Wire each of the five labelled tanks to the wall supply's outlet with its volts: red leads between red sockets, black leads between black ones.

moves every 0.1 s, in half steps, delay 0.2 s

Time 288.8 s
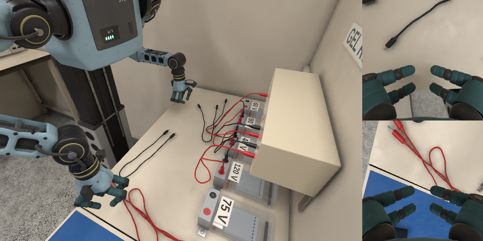C539 R449622313514599493599487509024t519480609i519520609m481520609r481480609e388517296 L502630450512599493450500414023t519520609i519480609m481480609r481520609e428568490

hold
R499498504504512488500 L524494508502516501500
R496498505507526478500 L547488510502534501500
R495498506511546471500 L571482515505556504500
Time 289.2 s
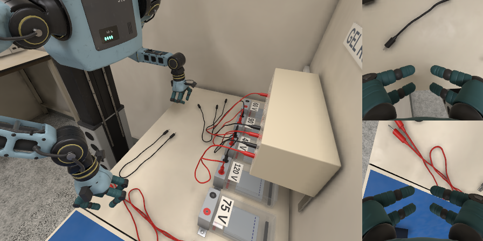C539 R448622312514599493599487509024t519480609i519520609m481520609r481480609e388517296 L502630450512599493450500414023t519520609i519480609m481480609r481520609e428568489

R498498509513562472500 L581480518506572505500
R500498507513576482500 L585478520509584504500
R500498503515584493500 L582480520509590504500
R500498500516586505500 L581482522510590503500
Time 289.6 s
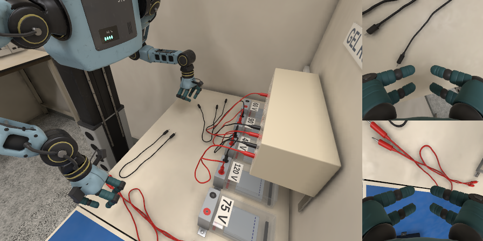C539 R448622313527596493594472480024t519480609i519520609m481520609r481480609e389511296 L513627452507599493424501435023t519520609i519480609m481480609r481520609e441573495

R500498497519582511500 L582484523510590503500
R498500499518570516500 L590486526510588503500
R497500500518556516500 L598490529508584503500
R497500500512534511500 L614496537506576502500
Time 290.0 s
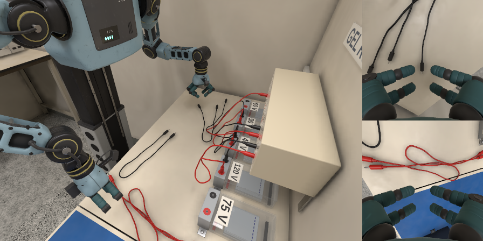C539 R448622313521597491573478435024t519480609i519520609m481520609r481480609e388514296 L527624456502600497401501484023t519520609i519480609m481480609r481520609e463574503

L626506541503564502500
L636530541500542500500
L630554539
L599578528500506497500
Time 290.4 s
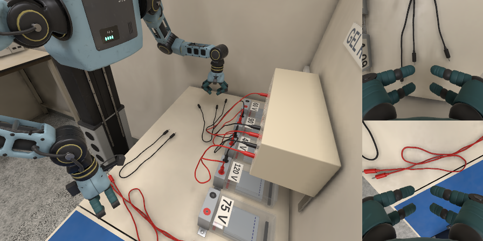C539 R448622313513599494560487421024t519480609i519520609m481520609r481480609e387517296 L544624461499600500403499524023t519520609i519480609m481480609r481520609e482569506

L559584518
L522562507
L504532501
L497510500
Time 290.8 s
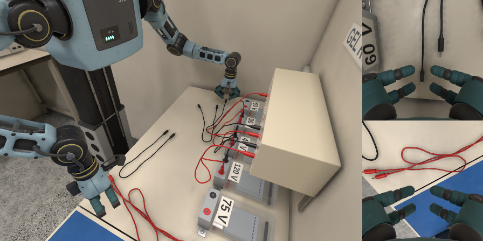C539 R448622313513599494560487421024t519480609i519520609m481520609r481480609e387517296 L563635467498600500405498532023t519520609i519480609m481480609r481520609e495569499

hold
hold
L495510496501502498500
L492520494
